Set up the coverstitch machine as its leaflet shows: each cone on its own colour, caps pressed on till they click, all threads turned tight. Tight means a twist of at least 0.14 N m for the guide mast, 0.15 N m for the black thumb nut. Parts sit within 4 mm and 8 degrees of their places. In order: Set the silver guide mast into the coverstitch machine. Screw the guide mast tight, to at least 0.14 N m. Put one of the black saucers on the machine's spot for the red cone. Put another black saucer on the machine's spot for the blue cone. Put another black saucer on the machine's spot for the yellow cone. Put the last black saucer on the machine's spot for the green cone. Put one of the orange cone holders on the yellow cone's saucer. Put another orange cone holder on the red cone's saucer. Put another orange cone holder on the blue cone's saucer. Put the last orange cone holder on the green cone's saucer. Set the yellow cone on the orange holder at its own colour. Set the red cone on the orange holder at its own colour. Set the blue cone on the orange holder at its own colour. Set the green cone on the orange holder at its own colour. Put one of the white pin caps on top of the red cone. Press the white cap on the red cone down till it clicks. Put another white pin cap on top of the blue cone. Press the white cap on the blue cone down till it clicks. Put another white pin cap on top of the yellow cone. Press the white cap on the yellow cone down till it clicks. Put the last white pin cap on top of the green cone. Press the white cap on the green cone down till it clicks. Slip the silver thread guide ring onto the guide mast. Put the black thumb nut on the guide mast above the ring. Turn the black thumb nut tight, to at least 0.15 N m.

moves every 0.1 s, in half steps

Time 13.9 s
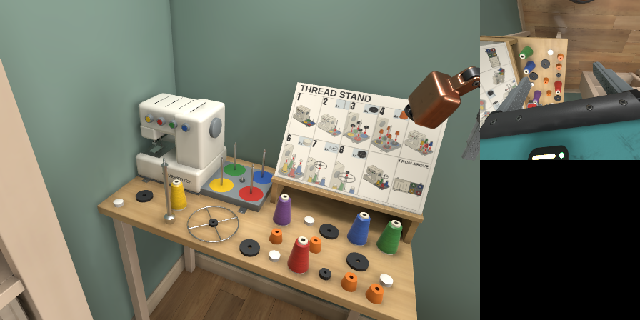C530 R606564355500600500485500401110

R503498497
B502500500
B507501498
R500498497 B514503497
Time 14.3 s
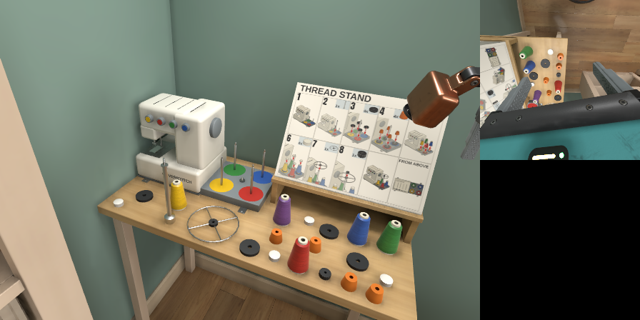C530 R605564356500600500485500401110

B521505495
B528506494
B534507492
B540508491
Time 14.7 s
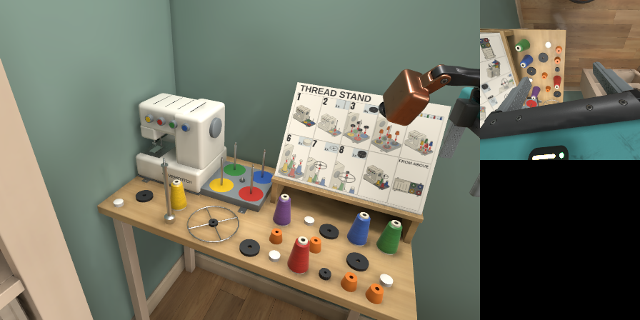C530 R594564357500600500483500401110

B546509489
B552510488
B557511487
B561512486
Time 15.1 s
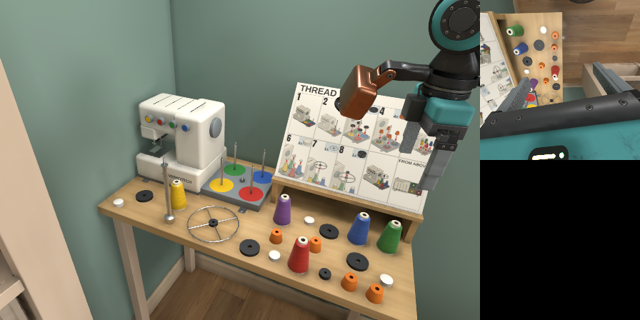C530 R575564361500600500479500402110

B565513485
B568514485
B571514484
B572514484
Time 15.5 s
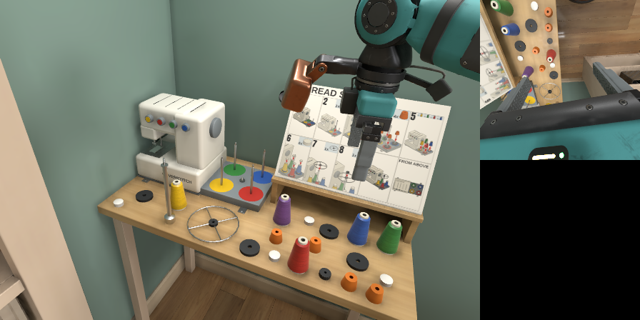C530 R551564366500600500475500403110

B574514483
B574515483
B574515483
B573514484
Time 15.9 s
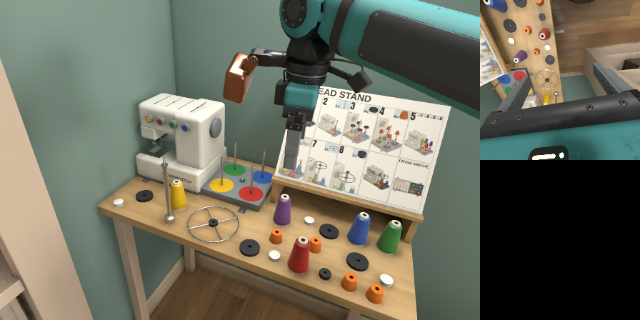C530 R525564372500600500470500405110

B572514484
B569514484
B566513485
B563512486
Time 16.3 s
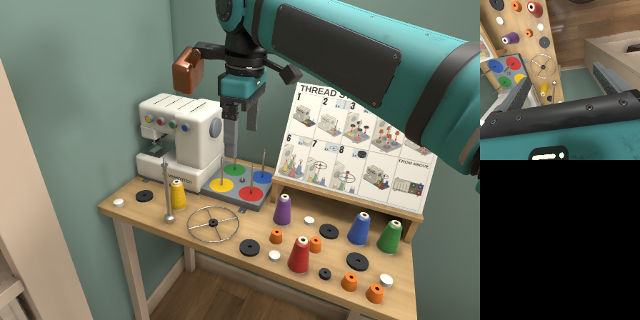C530 R501564380500600500466500406110

B559511486
B554511487
B549510489
B544509490
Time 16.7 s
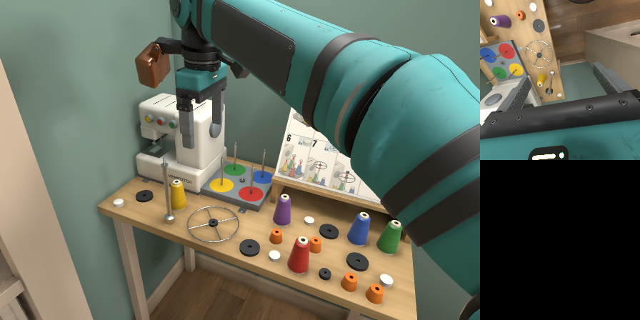C530 R483564386500600500463500407110

B538507492
B531506493
B524505495
B517504496
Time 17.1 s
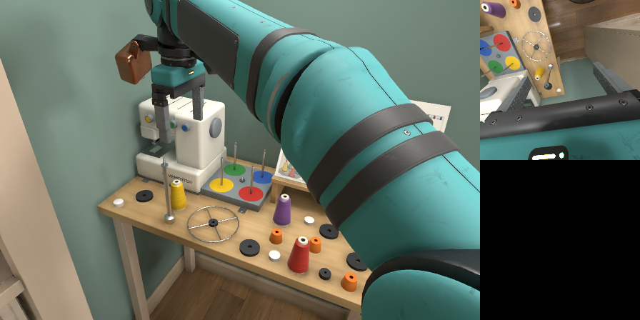C530 R473564390500600500461500408110

B510502497
hold
hold
hold
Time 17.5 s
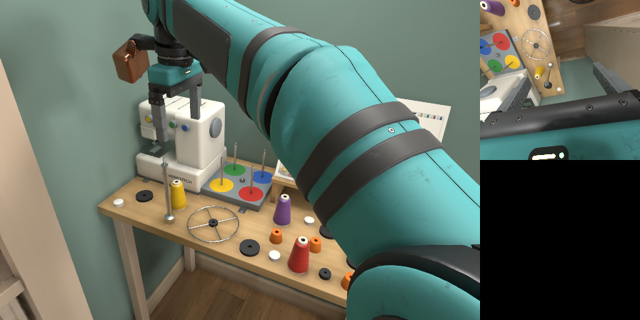C530 R473564391500600500460500408110

hold
R491512511500494500460
R484528527500488500460
R472552548500480500460
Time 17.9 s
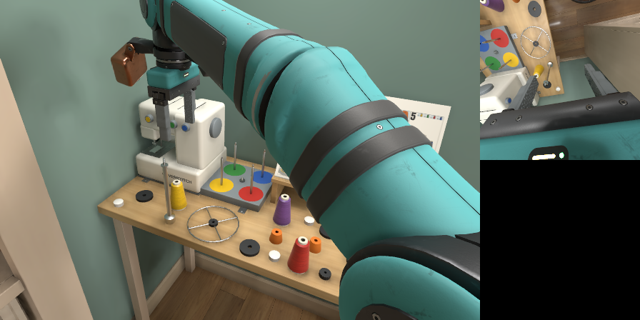C530 R471567394500600500464500407072

R465566560500472500460
R461572565500464500469
R461570565501460502500
R462568562501460502500
